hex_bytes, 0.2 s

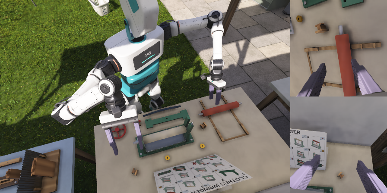R -117 564 129, 12 79 -60, -98 0 -20, 89. L 398 869 506, 10 90 -41, -22 43 88, 61. Base. Camera 1017, -8 84 54, 100 9 0

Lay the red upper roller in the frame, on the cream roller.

8008008008008008004E05AE86D860800800800856800800800
